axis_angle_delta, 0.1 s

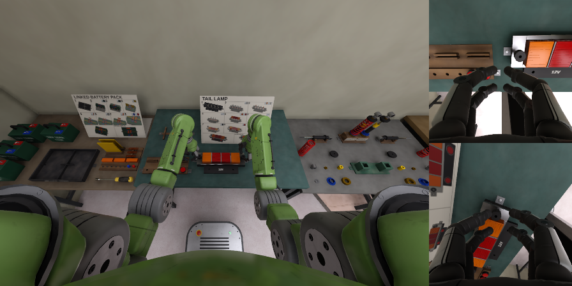R 497 -177 96, -2 3 -100, -92 -39 0, 29, tips 18 -23 147, 18 23 147, -18 22 147, -18 -22 146. L 478 132 106, -7 2 -100, -5 -100 -1, 10, tips 18 13 146, 18 -13 146, -18 -13 146, -18 13 146. Base. Head 0 57. Camera 104 0 818, 54 0 -84, 0 -100 0

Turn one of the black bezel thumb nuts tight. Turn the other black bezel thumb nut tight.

right position: -0.4 0.2 -0.1; rotation: 0.02 0.00 1.00 24.7; gripper: 2.9; thumb: 0.0 0.0 0.0; index: 0.0 0.0 0.0; middle: 0.0 0.0 0.0; ring: 0.0 0.0 0.0
left position: 0.9 -3.4 -1.3; rotation: -0.09 -0.15 0.98 4.5; gripper: 1.0; thumb: 0.0 0.0 0.0; index: 0.0 0.0 0.0; middle: 0.0 0.1 0.0; ring: 0.0 0.0 0.0
base: 0.0 0.0 0.0
head: 0.1 -0.1
